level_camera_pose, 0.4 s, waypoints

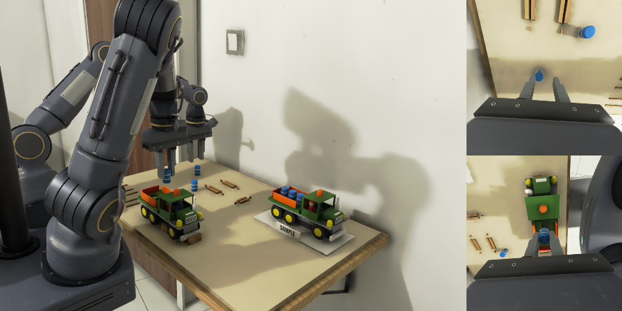R -169 366 916, 0 100 -1, -75 0 -67, 20. L -124 445 1266, 0 100 -1, -74 -1 -67, 36. Base. Camera 531, 1 33 95, 100 -2 0
R458592479500600499425500433020 L469611566500600499426499433036 B500500500

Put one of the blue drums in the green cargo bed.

R456604480500600500426500433000 L470615570500600500426500433036
